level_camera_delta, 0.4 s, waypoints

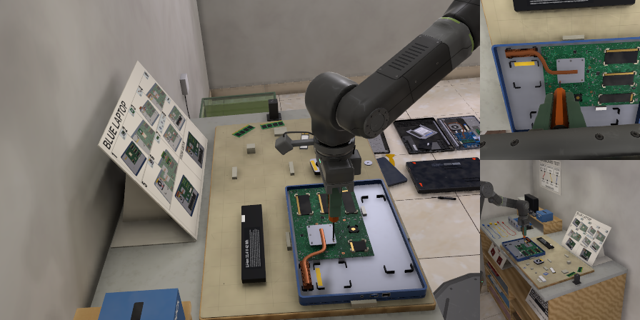R 119 591 710, 1 100 0, -4 0 100, 17. Base. Camera 724, -5 55 83, 100 10 0

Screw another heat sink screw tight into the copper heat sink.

R500502500500500500483 B500500500
